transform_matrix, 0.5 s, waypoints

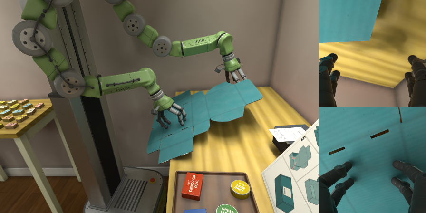R 363 6 24, 41 8 -91, -90 19 -39, 74, tips 18 -46 146, 18 45 146, -18 45 146, -18 -46 146. L 655 320 101, 34 6 -94, -41 91 -9, 126, tips 19 74 147, 18 -74 147, -18 -74 147, -18 74 147. Base. Camera 565 -783 521, -29 85 -44, 96 27 -10
right matrix: -0.140 -0.899 0.414 0.363 -0.979 0.188 0.076 0.006 -0.146 -0.395 -0.907 0.024; gripper: 0.074; thumb: 0.018 -0.046 0.146; index: 0.018 0.045 0.146; middle: -0.018 0.045 0.146; ring: -0.018 -0.046 0.146
left matrix: -0.849 -0.405 0.339 0.655 -0.411 0.910 0.058 0.320 -0.332 -0.090 -0.939 0.101; gripper: 0.126; thumb: 0.019 0.074 0.147; index: 0.018 -0.074 0.147; middle: -0.018 -0.074 0.147; ring: -0.018 0.074 0.147
base: 0.000 0.000 0.000

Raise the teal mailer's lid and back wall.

right matrix: -0.151 -0.909 0.389 0.365 -0.980 0.190 0.063 0.005 -0.130 -0.371 -0.919 0.017; gripper: 0.075; index: 0.018 0.045 0.147; middle: -0.018 0.045 0.147; ring: -0.018 -0.044 0.147
left matrix: -0.849 -0.405 0.339 0.660 -0.411 0.910 0.058 0.285 -0.332 -0.090 -0.939 0.104; thumb: 0.018 0.074 0.147
